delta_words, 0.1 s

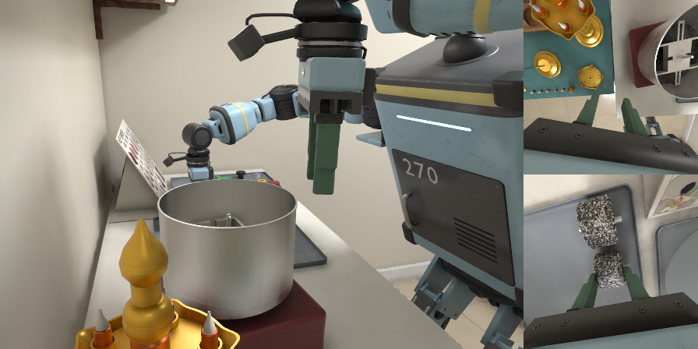R -183 409 1053, 0 100 -1, -29 1 96, 46. L 65 114 386, 0 100 0, 0 0 100, 40. Base. Camera 1261, 1 28 96, 100 -2 0

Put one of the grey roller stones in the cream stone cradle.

R up 2 tipaway 0 close 10 L right 0 tipaway 0 B500500500
